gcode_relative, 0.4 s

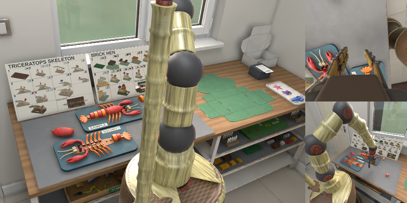R 408 -275 104, 0 2 -100, -87 49 0, 59. Base. Camera -407 604 1000, 56 -61 -56, -69 -72 9

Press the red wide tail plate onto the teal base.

G91 G1 X-18.0 Y-105.1 Z0.5 A-0.3 B0.3 C-3.8 S58.6
